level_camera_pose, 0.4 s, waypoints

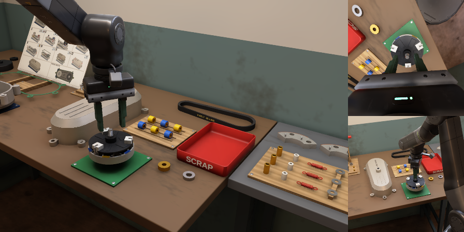R -146 380 738, 0 100 0, -90 0 -44, 44. Camera 497, 1 43 90, 100 -2 0
R463595434500600500410500456044

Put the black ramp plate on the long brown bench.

R463603435500600500410500456004
